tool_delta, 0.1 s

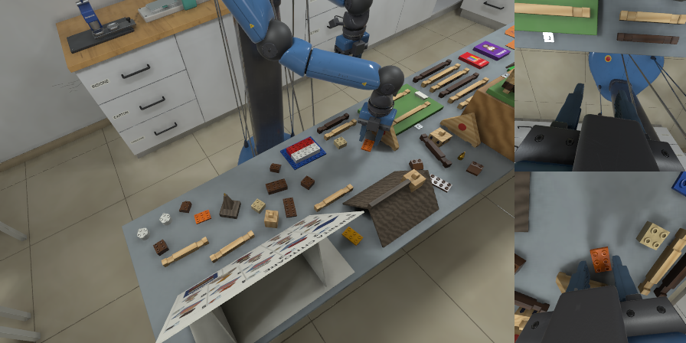R 297 704 628, 0 100 0, -87 0 49, 38. L 252 599 864, 0 100 0, -92 0 -39, 50. Base. Camera 750, -9 80 59, 99 11 0

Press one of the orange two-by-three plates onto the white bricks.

R500500503500500500500 L500500500 B500500500
